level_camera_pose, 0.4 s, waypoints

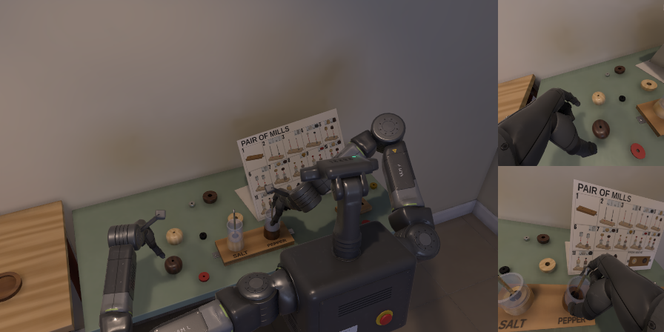R 56 1049 1043, -39 92 1, 1 0 100, 36, tips 15 10 124, 15 76 126, 6 45 62, -10 42 56, -22 42 51. L -298 1013 890, 35 92 18, 48 -1 -88, 56, tips 15 2 124, 15 -95 125, 7 -43 74, -10 -40 66, -21 -39 59. Base. Camera 1164, -1 63 78, 100 2 0
R514762511461592501501500600036t500500500i500500500m500500500r500500500l500500500 L426753472535592518548499412056t500500500i500500500m500500500r500500500l500500500 B500500500

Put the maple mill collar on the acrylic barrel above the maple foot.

R522750513461592501503500600047t500493500i500512500m500498508r500499506l500498505 L443761492538592510524500403056
